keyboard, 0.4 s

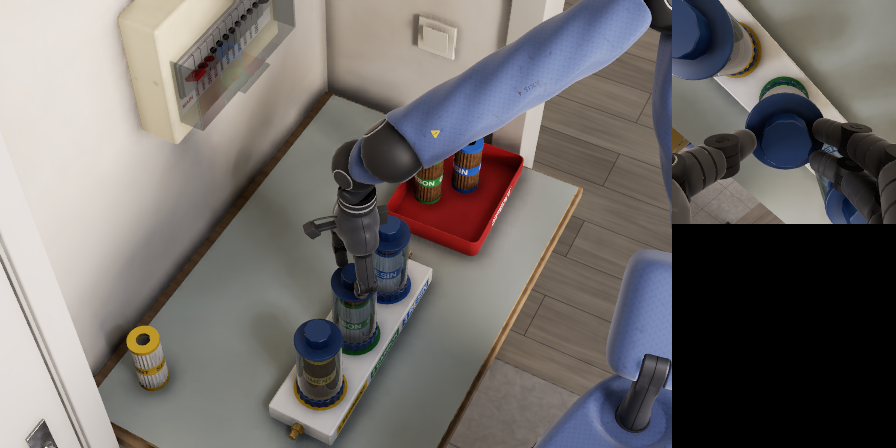R 14 1384 1031, -1 100 1, -24 -1 97, 47, tips 0 -35 176, 15 34 178, -15 34 178. Camera 2472, -1 77 63, 100 1 0

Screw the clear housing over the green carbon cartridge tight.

> s1 x9 thumb 0 8 0 index 0 -5 0 middle 0 -9 0
